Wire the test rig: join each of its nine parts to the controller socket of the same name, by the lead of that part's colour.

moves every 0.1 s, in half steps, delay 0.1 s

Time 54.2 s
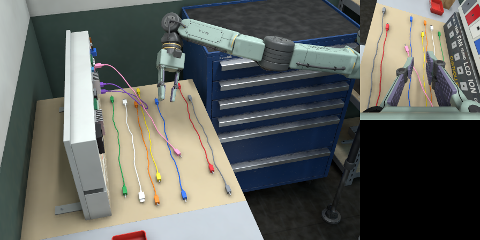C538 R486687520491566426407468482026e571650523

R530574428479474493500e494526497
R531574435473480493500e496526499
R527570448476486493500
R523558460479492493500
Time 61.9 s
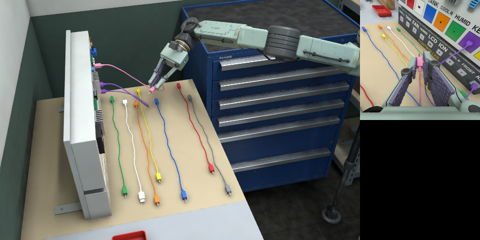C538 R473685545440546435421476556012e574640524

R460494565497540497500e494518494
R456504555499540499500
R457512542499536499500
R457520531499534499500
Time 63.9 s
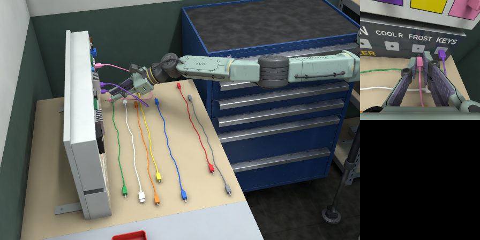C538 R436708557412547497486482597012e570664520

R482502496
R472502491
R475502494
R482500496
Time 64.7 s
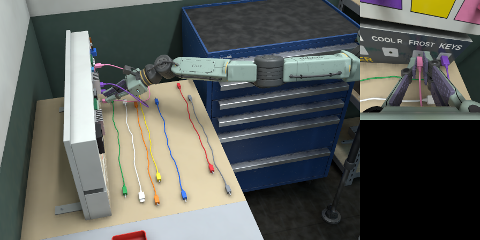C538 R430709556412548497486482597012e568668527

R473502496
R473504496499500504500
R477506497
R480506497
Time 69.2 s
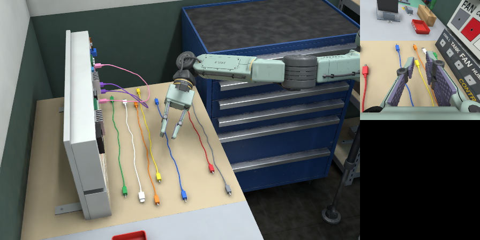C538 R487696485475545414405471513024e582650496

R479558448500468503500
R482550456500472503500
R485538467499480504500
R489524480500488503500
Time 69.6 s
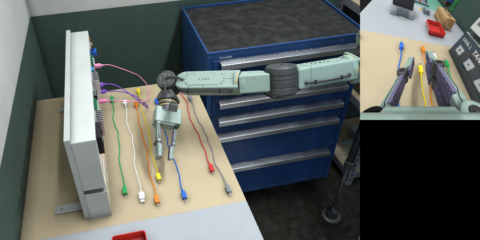C538 R483707474495545411405469490024e574664507

R494512491
hold
hold
R499498501
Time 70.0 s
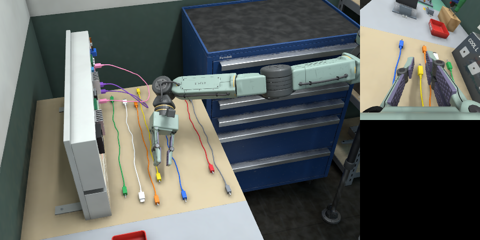C538 R482710472498545411406469487024e571668513

hold
hold
R499498501
hold
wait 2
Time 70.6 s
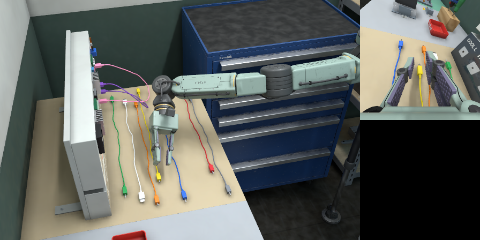C538 R482709472497545411406469487024e571668513

R494518497497500500500
R489536494497502500500
R486542494
R487532496
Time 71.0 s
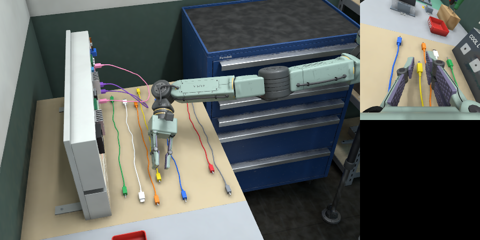C538 R480715471497544410406469488024e570673516

R490528499
R492526500
R496516499
hold
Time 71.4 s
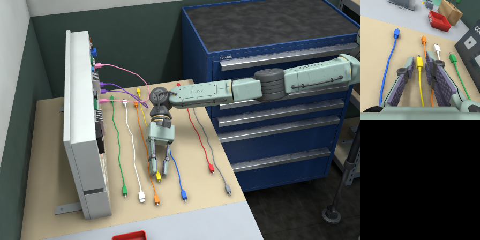C538 R478720471497544410406469488024e569677521

hold
hold
hold
R500500500500500500476
hold
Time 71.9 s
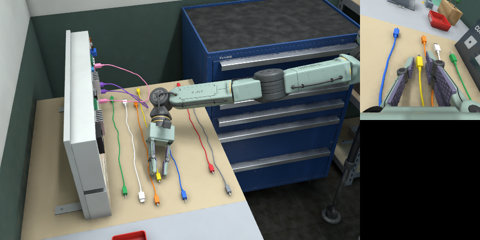C538 R478720471496544410406468488024e569677521

hold
R500502500
hold
hold
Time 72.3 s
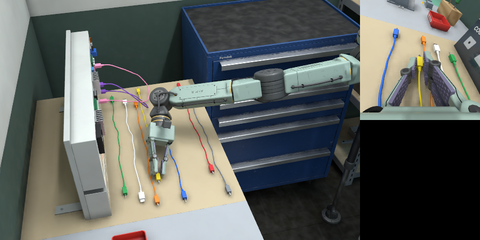C538 R478720471496544410406468488013e569677521

hold
hold
hold
hold
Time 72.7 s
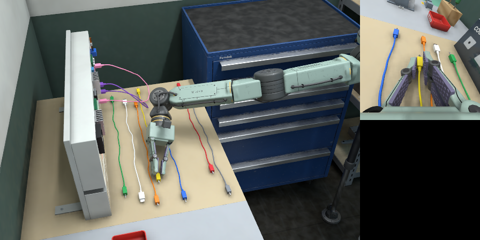C538 R478720471496544410406468488012e569677521

R511478503
R525452503500502500500
R542434500501508501500
R555434499503512500500
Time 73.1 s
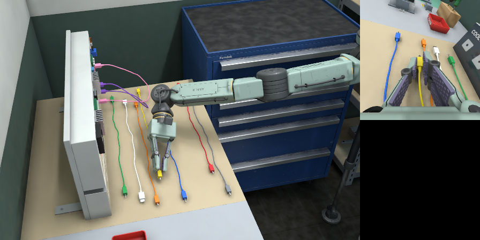C538 R480715471495543410406468489012e571672514

R568430497501514499500
R576428497499514499500
R583422499499516499500
R585422500501518499500
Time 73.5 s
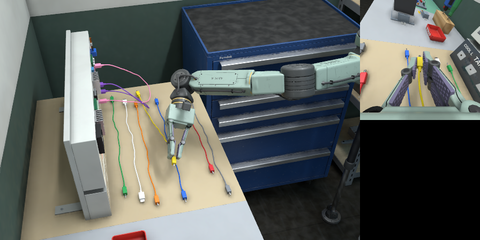C538 R496699471484544411405468501012e588650487

R586420499501518499500
R586420499500518500500
R582424500499518499500e595450448
R585422500499518499500e601466448
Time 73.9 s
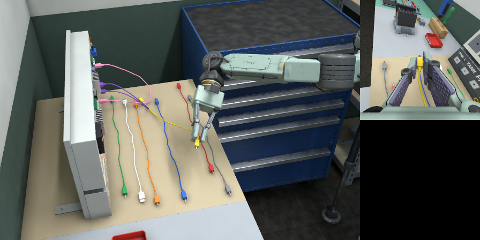C538 R512685472473544415406468513012e603638477

R586422499500518500500e602484447
R583422499500518500500e605490452
R582422500499520499500e601506457
R582422500499520499500e599514461
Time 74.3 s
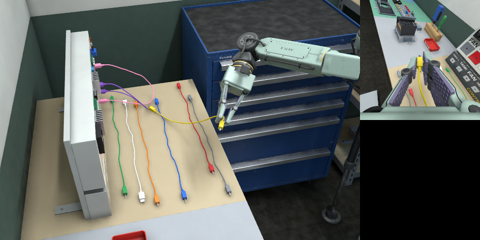C538 R531666472459544420410468529012e631634464

R582422500500520500500
R579424503500522500500
R547444519499528499500
R496478533499534499500
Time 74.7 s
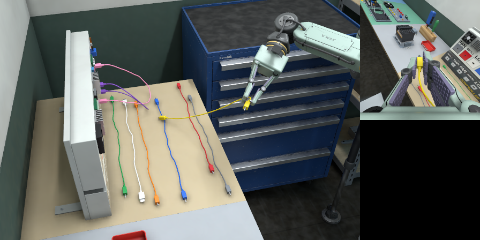C538 R547652473448544427415468541012e648635460

R449510545497536497500
R422530552496536499500
R409540553497534500500
R406544553499532499500
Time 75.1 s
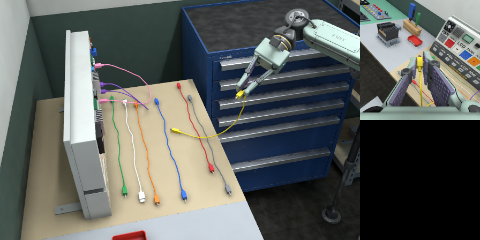C538 R539652481432544441427471562012e647639458

R405544555499530499500
R408542555499528499500
R411542555497524500500e433522512
R409544553499522501500e432522517
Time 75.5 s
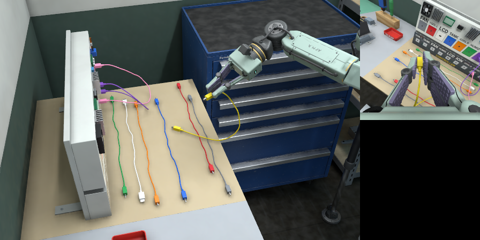C538 R517663494421545458443473578012e630645460

R408544555500522500500e429528519
R409544553499522499500e432526522
R408544555497522500500e433514529
R408544555499520501500e438512531
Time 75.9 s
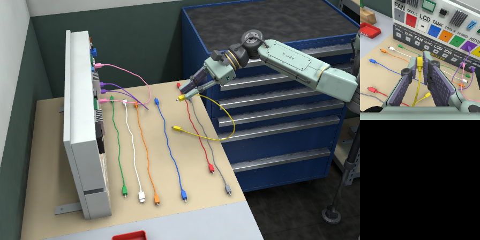C538 R500671504417545468454474585012e618649463

R409542553499520501500e435524534
R409542553500520500500e436532535
R409546551500520500500e439532538
R409548551499520501500
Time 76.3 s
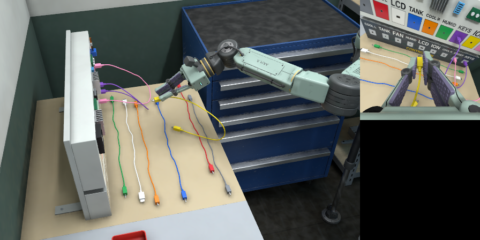C538 R480680516413545480466475591012e604653471

R414550543499518501500
R418554536499516501500
R429560522499512501500
R439566510
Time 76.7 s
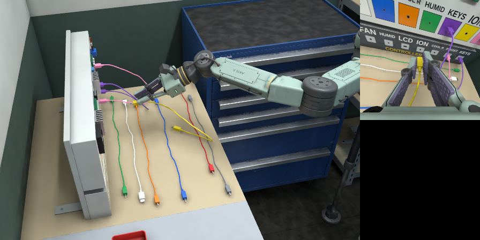C538 R460692526411545492480476595012e589664482

R446566500500502500500e466538537
R448560493e469534537
R452546488e473528532
R456532487e476516532
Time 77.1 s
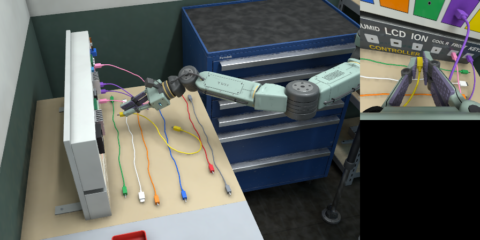C538 R448706526411545494482476595012e583671490

R468518490e482508527
R486504494e496504510
hold
hold
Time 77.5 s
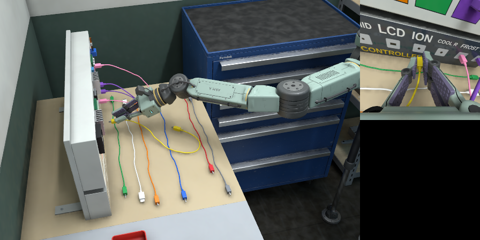C538 R443709525411545494482476595012e580672494

hold
hold
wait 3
R486500497
R475500494
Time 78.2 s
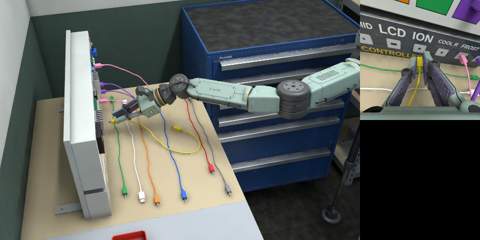C538 R442709525411545494482476595012e580673495

R475500494
R482498496500502500500
R486498497
R487500499
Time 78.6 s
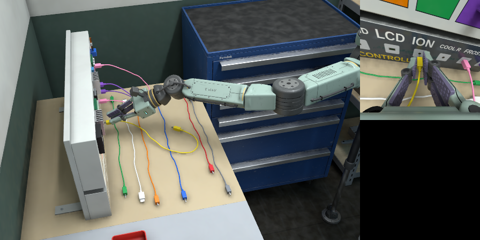C538 R438709524411545494482476595012e578673498

R492500500
hold
R497500500500500500500
hold
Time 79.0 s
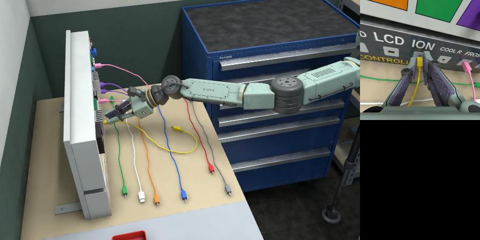C538 R436709523411545495482476596012e577673500

hold
R490502499
R483502497
R480504497500500503500
R477506497
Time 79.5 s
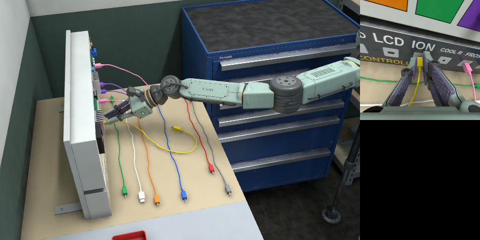C538 R435709523411546495482476596012e576673502

R482506499
hold
hold
R494502500499500501500
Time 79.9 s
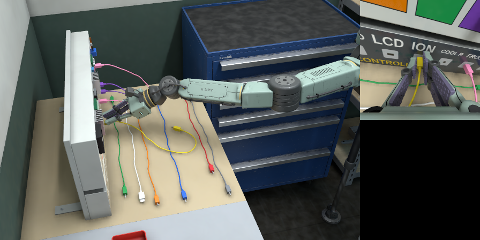C538 R435709523411545494482476596012e576673502

R501502501
R501500501500500500500
R501500501
hold
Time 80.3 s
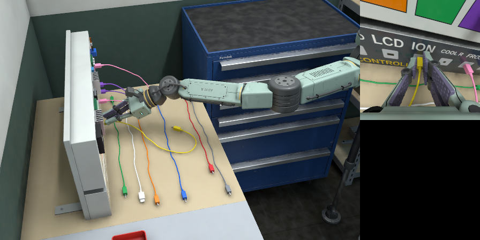C538 R435709523411545494482477596012e576673502

hold
R501500501500500500511
hold
hold
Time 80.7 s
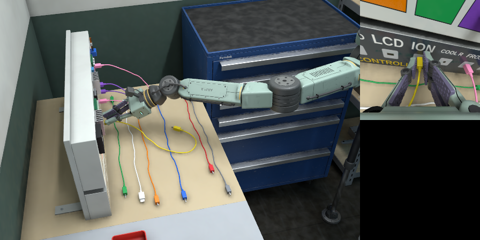C538 R435709523411545494482477596016e576673502

hold
R513492499
R534476500
R554462503
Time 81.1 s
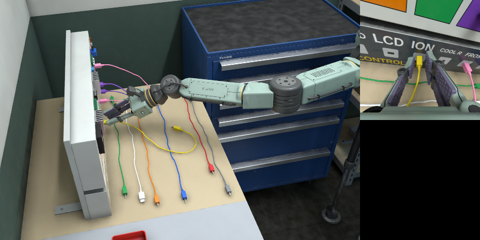C538 R437708523411545494482477596023e576673501

R566458507e537464441
R578456513
R588454515501502499500
R590448515501506499500
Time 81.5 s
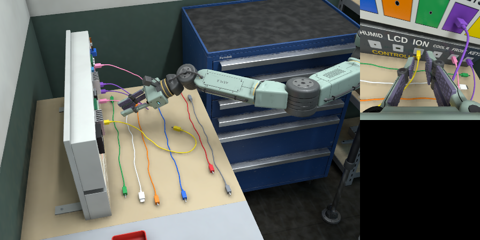C538 R452699525411545494482477596023e585666488

R583436510501510499500e557452447
R576436500503518500500e567448445
R574442489504528499500e579454441
R578472479504536499500e591468438
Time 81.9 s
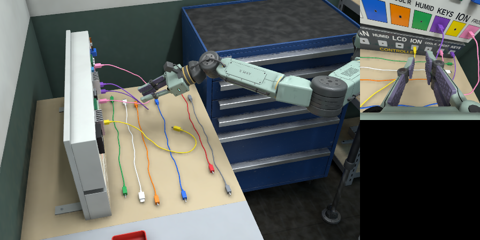C538 R471685526411545506494475597023e601656472

R585506475506538500500
R582548475506538497500
R568576480506538497500
R555586485506534497500
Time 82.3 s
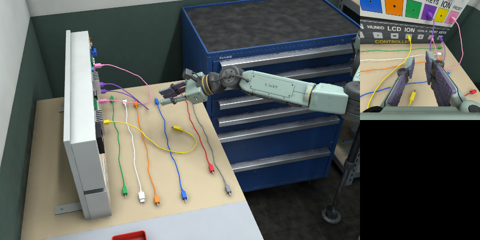C538 R486690522415545528517472595023e616654463

R538584487504528499500
R525570492503524500500
R517558494504520499500
R511538497501514499500
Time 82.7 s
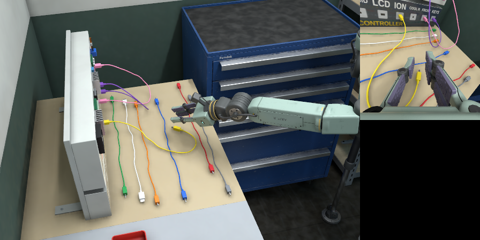C538 R494706519423544546535469589023e624664458

R506516500500506500500
R501502501
hold
hold
R500520506500504500500
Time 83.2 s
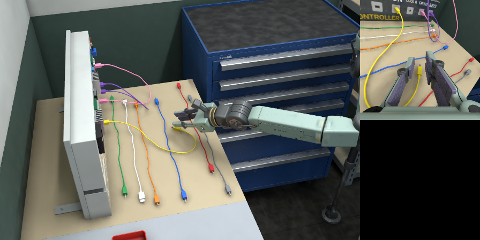C538 R495709519425544549538468587023e625675457

R503536511500508500500
R504542513500508500500
R503532508
R503528508499502499500
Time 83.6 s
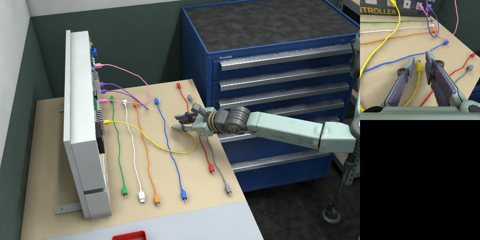C538 R495716521427544552542469585023e625683458

R503524508
R503516506
hold
hold
